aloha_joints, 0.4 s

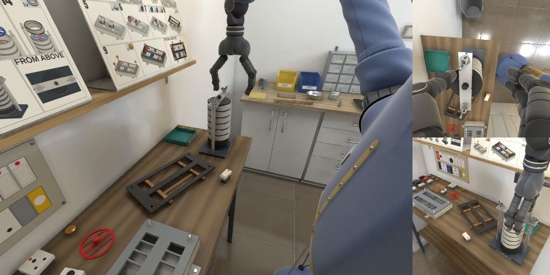R joints 152 36 -122 123 -72 44 -23, 565 -181 1055, 0 -1 -100, -97 -22 1, 103, tips 0 -63 177, 15 62 178, -15 62 178. Torso joints 448. Base. Camera 228 508 1279, 48 -72 -51, -83 -55 -1
[2.646, 0.631, -2.121, 2.152, -1.262, 0.775, -0.398, 0.68, 0.000, -0.063, 0.177, 0.015, 0.062, 0.178, -0.015, 0.062, 0.178, 0.448, 0.000, 0.000, 0.000]

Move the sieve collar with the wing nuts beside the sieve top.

[2.582, 0.567, -2.094, 2.108, -1.231, 0.749, -0.356, 0.68, 0.000, -0.063, 0.177, 0.015, 0.063, 0.178, -0.015, 0.063, 0.178, 0.448, 0.000, 0.000, 0.001]
